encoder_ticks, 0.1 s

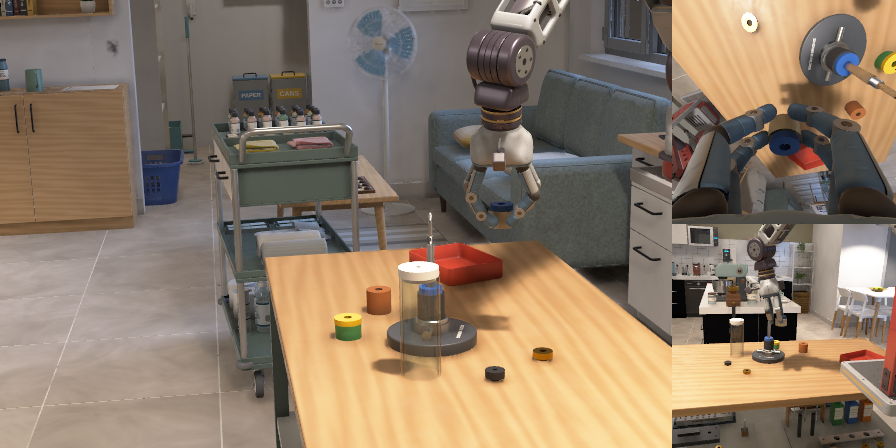R joints -36 41 93 -9 57 58, 679 303 196, -6 -22 -97, 96 -28 0, 11, tips 18 -15 144, 18 12 143, -18 25 147, -18 -25 146. Torso joints 536. Camera 1114 1885 572, -11 -97 -23, -99 12 -3
1637,2513,3104,1940,2699,2713,11,18,-15,144,18,12,143,-18,25,147,-18,-25,146,536

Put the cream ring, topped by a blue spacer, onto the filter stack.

1645,2527,3005,1919,2769,2604,10,18,-15,143,18,11,142,-18,11,143,-18,-11,142,536
